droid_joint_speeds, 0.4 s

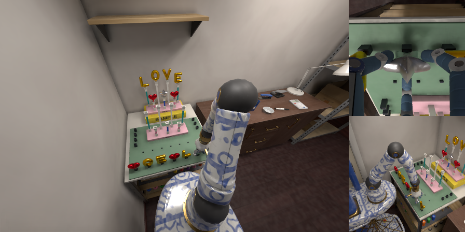R joints 29 27 4 138 7 10 -91, 361 -130 78, 10 1 -99, 51 86 6, 49, tips 0 -32 147, 29 17 146, -29 16 147. Torso joints 587. Base. Head -14 45. Camera 19 131 814, 68 -17 -71, -24 -97 0

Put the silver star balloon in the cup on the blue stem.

[0.01, 0.04, 0.01, 0.00, 0.00, -0.03, -0.01, 0.75, 0.000, 0.016, 0.000, -0.011, -0.006, 0.000, 0.011, -0.006, 0.000, 0.000, 0.000, 0.000, 0.000, 0.00, 0.00]
